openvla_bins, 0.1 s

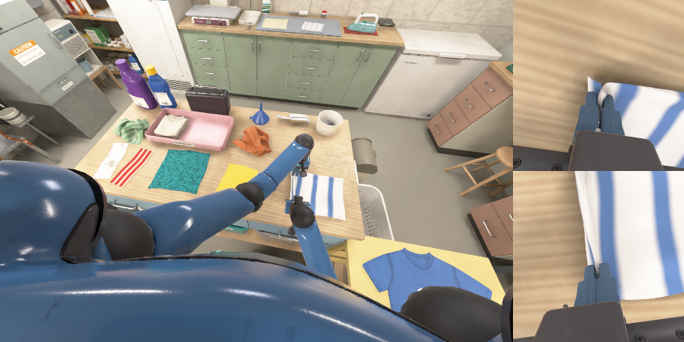R 172 144 777, 10 -3 99, 99 10 -10, 4. L 195 9 867, 3 53 85, 99 10 -10, 6. Base. Camera 779, 0 -53 -85

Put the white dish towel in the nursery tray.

132 124 125 126 127 121 14 128 124 124 128 126 121 16 128 128 128
